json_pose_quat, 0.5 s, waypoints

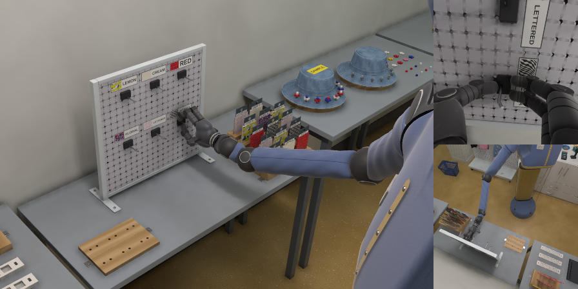R 908 -837 976, 89 -45 -3, 3 -1 100, 20, tips 0 -25 159, 15 17 160, -15 17 160. Base. Camera 221 834 2076, 25 -79 -56, -94 -34 5
{"arm": {"position": [0.908, -0.837, 0.976], "rotation": [0.594, 0.609, 0.380, 0.363], "gripper": 0.020, "thumb": [0.000, -0.025, 0.159], "index": [0.015, 0.017, 0.160], "middle": [-0.015, 0.017, 0.160]}, "base": [0.000, 0.000, 0.000]}

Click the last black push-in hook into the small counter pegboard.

{"arm": {"position": [0.903, -0.833, 0.976], "rotation": [0.594, 0.608, 0.380, 0.364], "gripper": 0.005, "thumb": [0.000, -0.018, 0.156], "index": [0.015, 0.011, 0.158], "middle": [-0.015, 0.010, 0.158]}}
